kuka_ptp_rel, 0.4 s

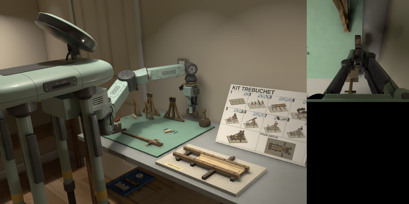R joints -33 109 95 70 71 92 -127, 841 -32 902, 0 1 -100, 100 0 0, 11. Torso joints 589. Base. Camera -460 -1110 1454, 65 71 -28, 71 -69 -8

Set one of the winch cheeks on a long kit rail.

PTP_REL {A1 -0.24, A2 0.03, A3 -0.05, A4 0.24, A5 -0.02, A6 -0.03, A7 0.00}
GRIP(0.3)
